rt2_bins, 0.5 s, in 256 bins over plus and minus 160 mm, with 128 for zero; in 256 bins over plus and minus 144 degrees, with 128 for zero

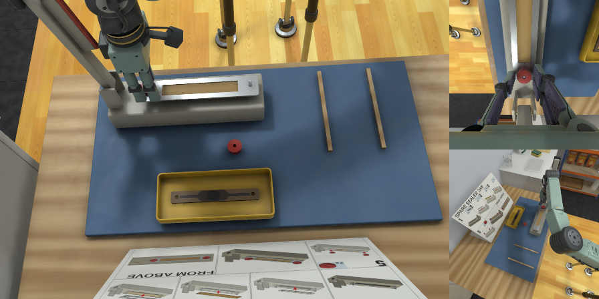R 647 -366 907, 0 0 -100, 99 -14 0, 34. Camera 1113 -260 1580, -42 2 -91, 16 98 -6

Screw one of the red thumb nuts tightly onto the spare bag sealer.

0 128 128 128 128 128 128 208
